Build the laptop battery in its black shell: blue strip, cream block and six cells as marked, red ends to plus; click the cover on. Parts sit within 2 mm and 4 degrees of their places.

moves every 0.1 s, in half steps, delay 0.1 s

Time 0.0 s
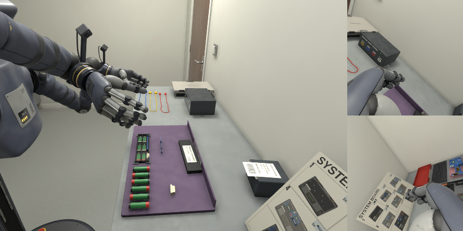C527 R483549364593534514513504401096t515488623i521606624m504606625r487607622l472604602e423503313 L462576477574541447445493417096t515512623i521394624m504394625r487393622l472396602e376621512

hold
R500494500 L500494500
R500480500e498482499 L500480500e502480501
R500462500e500464500 L500464500e500464500
R498452499e500454500 L498452499e502454501
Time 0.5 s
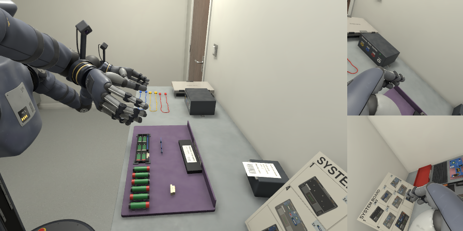C527 R483545364593534514513504401096t515488623i521606624m504606625r487607622l472604602e422499313 L462572477574541447445493417096t515512623i521394624m504394625r487393622l472396602e377617512

R498452499e498456499 L498452499e504454501
R500460500e500458500 L500458500e500458500
R502474501e505466503 L502474501e490470497
hold
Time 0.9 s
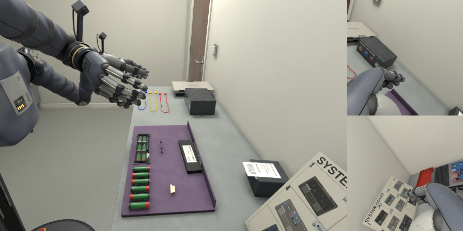C527 R483537364593534514513504401096t515488623i521606624m504606625r487607622l472604602e422492313 L462564477574541447445493417096t515512623i521394624m504394625r487393622l472396602e378610512

hold
hold
hold
hold
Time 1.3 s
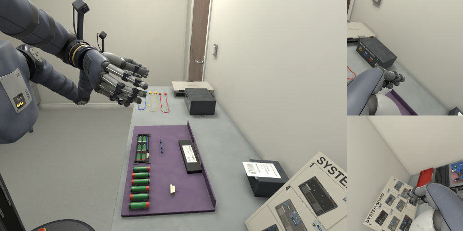C527 R483536364593534514513504401096t515488623i521606624m504606625r487607622l472604602e423490313 L462563477574541447445493417096t515512623i521394624m504394625r487393622l472396602e376608512

hold
Ri501500500r500495501
Rm501500500r500472499l501485506
Ri502500500m502500500r501440477l505454502
Rr502443452l507438477
Rr505469448l506455454
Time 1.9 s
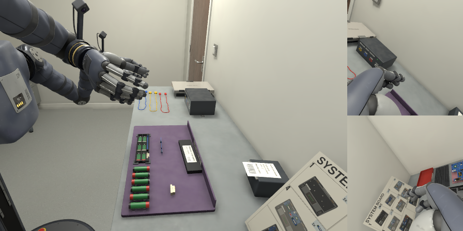C527 R483536364593534514513504401096t515488623i522605624m505606625r485571618l473583609e423490313 L462563477574541447445493417096t515512623i521394624m504394625r487393622l472396602e376608512

Rr502494470l504484459
Rr500500493l500499480
Rr500500498l501500496
Rt500506501i500490501m500493500r500500498l501500497 L497500503
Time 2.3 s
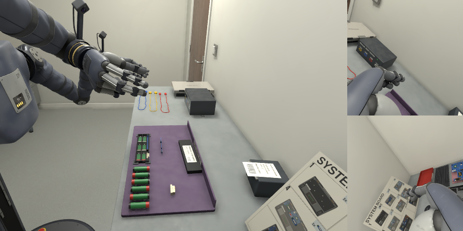C527 R483536364593534514513504401096t515488623i523606624m506606625r490540568l478539562e423490313 L462563477574541447445493417096t515512623i521394624m504394625r487393622l472396602e376608512

Rt500512501i500485501m500488500 L492500514
R498500499t500512501i501487500m500488500 L483498533
Rt500513500i501489500m500488500 L471498556
Rt500512500i500488500m500488500 L462500575
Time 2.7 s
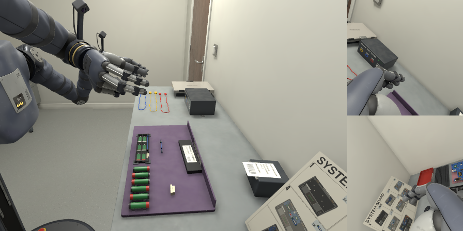C527 R483536364593534514513504401079t515499624i523591625m506595625r490540566l479539559e423490313 L460563481574541447445493417096t515512623i521394624m504394625r487393622l472396602e373608514

Rt500513500i500488500m500488500 L460500582
Rt500512500i500488500m501488500 L460500582
Rt500511500i500488500m501488500 L460500581
Rt500510500i500488500m500488500 L465500571
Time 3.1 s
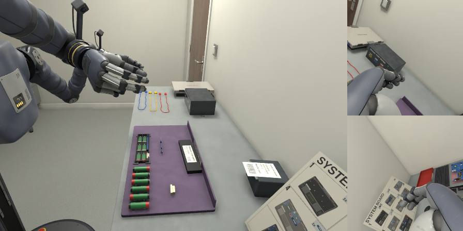C527 R483536364593534514513504401049t515514624i524576625m506580625r490540566l479539559e423490313 L452563498574541447445493417096t515512623i521394624m504394625r487393622l472396602e358608517

Rt500509500i500495500m500489500 L474500551
Rt500509500i500496500m500495500 L486500529
Rt500503500m500496500 L495500513
hold
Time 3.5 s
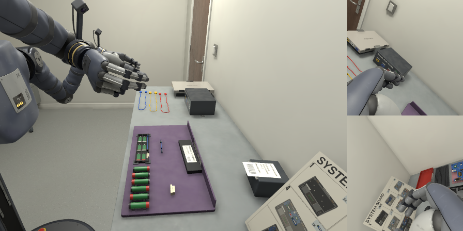C527 R483536364593534514513504401024t515527625i524566626m507567625r490540566l479539559e423490313 L446563510574541447445493417096t515512623i521394624m504394625r487393622l472396602e351609516

Rt501513496i499493498m499492497r500500498l500501499
Rt500503499i500498499m500498499r500500499l500501500
Rt500499500i500502500m500502500l500500501
R501504502501500502500t499495502r500500501
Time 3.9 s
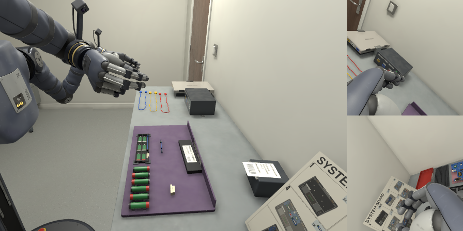C527 R483536364593534514513504401012t516534623i523561624m506561624r490540565l479539559e423490313 L446563510574541447445493417096t515512623i521394624m504394625r487393622l472396602e351609516

R500514506504498507500m500502501
R500528515507496512500e505502503
R499540520510494517500e508500508
R497552528514494524500e511502507
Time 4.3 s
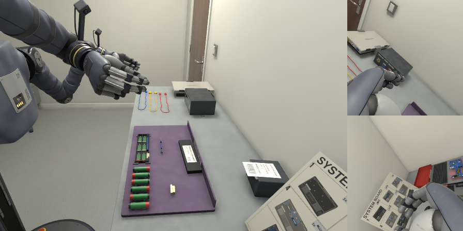C527 R483539366591538516514508401021t515529624i524565625m506565625r490540566l479539560e423491314 L446563510574541447445493417096t515512623i521394624m504394625r487393622l472396602e351609516

R491562535519492530500e514506508 L500500500
R485572542522492535500e516508508
R477578550527492540500e520510511
R468582558531492545500e520512509
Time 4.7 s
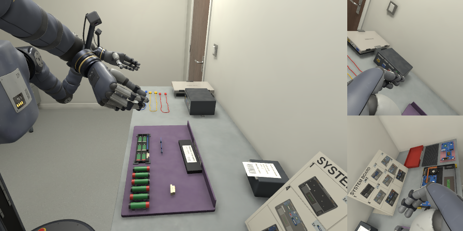C527 R481553374581553527516524404021t515529625i524565625m506565625r490540566l479539560e427492316 L446563510574541447445493417096t515512623i521394624m504394625r487393622l472396602e351609516

R457584567539494549500e522514510
R447580577542498552500e526518513
R438572587548500554500e527520515
R431562596553504557500e527520513
